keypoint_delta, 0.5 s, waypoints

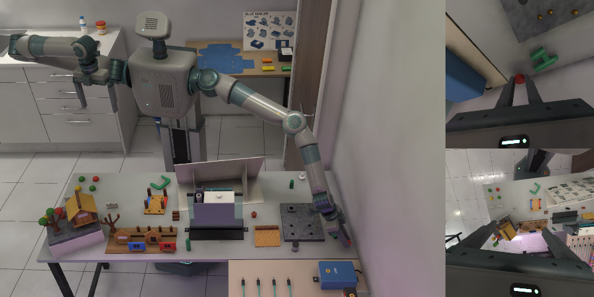R -517 907 1391, 0 100 0, 97 0 -26, 128. L 506 1447 1122, 48 86 -13, 27 0 96, 28. Base. Camera 1491, -1 63 77, 100 2 0

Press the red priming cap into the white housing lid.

R500500501499500499499499499 L464415510493501474508500527 B500500500
